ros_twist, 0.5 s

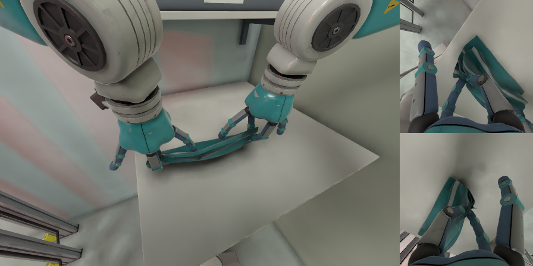R 387 -161 78, 15 4 -99, -99 -2 -15, 0, tips 0 -6 123, 75 0 122, 0 8 123, -75 0 121. L 338 59 78, 15 4 -99, 97 19 16, 0, tips 0 3 123, 81 0 120, 0 -11 123, -75 0 122. Base. Head -6 42. Camera 160 -9 297, 74 -8 -67, -10 -99 0

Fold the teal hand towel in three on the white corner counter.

right_twist: {linear: {x: 0.118, y: 0.023, z: 0.123}, angular: {x: 0.05, y: -0.13, z: 0.00}}
right_gripper: {position: 0.000}
right_thumb: {thumb_x: 0.000, thumb_y: 0.000, thumb_z: 0.000}
right_index: {index_x: 0.000, index_y: 0.000, index_z: 0.000}
right_middle: {middle_x: 0.000, middle_y: 0.000, middle_z: 0.000}
right_ring: {ring_x: 0.000, ring_y: 0.000, ring_z: 0.000}
left_twist: {linear: {x: 0.116, y: 0.025, z: 0.122}, angular: {x: 0.05, y: -0.12, z: 0.00}}
left_gripper: {position: 0.000}
left_thumb: {thumb_x: 0.000, thumb_y: 0.000, thumb_z: 0.000}
left_index: {index_x: 0.000, index_y: 0.000, index_z: 0.000}
left_middle: {middle_x: 0.000, middle_y: 0.000, middle_z: 0.000}
left_ring: {ring_x: 0.000, ring_y: 0.000, ring_z: 0.000}
cmd_vel: {linear: {x: 0.000, y: 0.000}, angular: {z: 0.000}}
head: {pan: 0.00, tilt: 0.00}
